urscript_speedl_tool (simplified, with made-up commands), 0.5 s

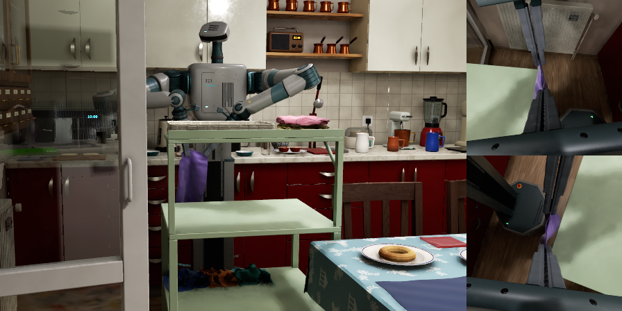R -211 276 2381, 14 97 21, 36 15 -92, 3. L -125 279 2416, -64 76 -12, -36 -15 92, 2. Base. Camera 1301, 0 12 99, 100 -1 0

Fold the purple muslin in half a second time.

right: speedl(in_tool([0.001, 0.095, 0.000, -0.07, 0.00, -0.02]), a=5)
right: rq_move(253)
left: speedl(in_tool([0.001, -0.094, -0.001, 0.05, 0.00, 0.05]), a=5)
left: rq_move(255)
set_base([0.000, 0.000, 0.000])
